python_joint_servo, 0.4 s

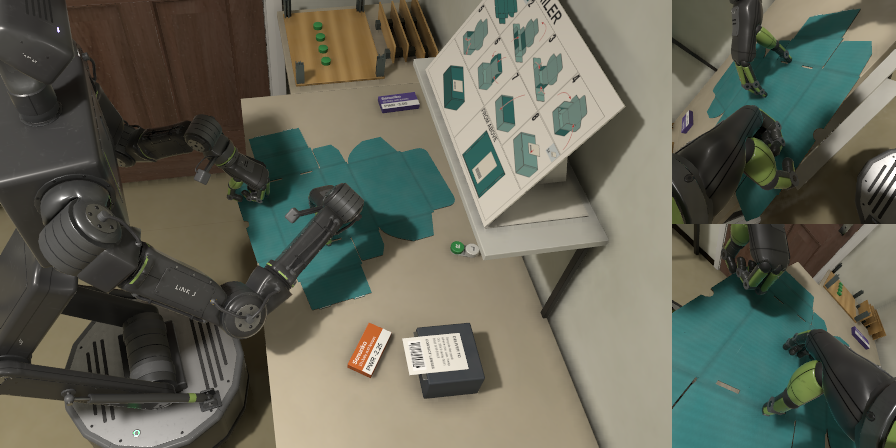R joints 39 15 -33 79 64 -84 -56, 493 -56 15, 1 1 -100, 4 100 1, 89, tips 15 -7 124, 21 99 125, 5 96 124, -12 100 122, -28 99 105. L joints 7 14 -35 127 9 -92 17, 354 52 14, -7 0 -100, -90 42 6, 4, tips 17 -19 106, 20 -33 79, 6 -44 74, -10 -40 66, -21 -39 60. Torso joints 395. Base. Camera 204 -891 1184, 22 56 -80, 94 -33 2
right.servo_j([0.687, 0.270, -0.580, 1.381, 1.118, -1.474, -0.976])
right.gripper.move(0.089)
right.move_thumb(0.015, -0.007, 0.124)
right.move_index(0.021, 0.099, 0.125)
right.move_middle(0.005, 0.096, 0.124)
right.move_ring(-0.012, 0.100, 0.122)
right.move_little(-0.028, 0.099, 0.105)
left.servo_j([0.130, 0.241, -0.605, 2.214, 0.163, -1.598, 0.299])
left.gripper.move(0.004)
left.move_thumb(0.017, -0.019, 0.106)
left.move_index(0.020, -0.033, 0.079)
left.move_middle(0.006, -0.044, 0.074)
left.move_ring(-0.010, -0.040, 0.066)
left.move_little(-0.021, -0.039, 0.060)
torso.move(0.395)
base.move(0.000, 0.000, 0.000)

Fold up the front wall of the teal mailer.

right.servo_j([0.678, 0.265, -0.600, 1.349, 1.094, -1.466, -0.987])
right.gripper.move(0.088)
right.move_thumb(0.015, -0.004, 0.125)
right.move_middle(0.004, 0.099, 0.126)
left.servo_j([0.118, 0.258, -0.593, 2.197, 0.176, -1.565, 0.291])
left.move_ring(-0.010, -0.040, 0.067)
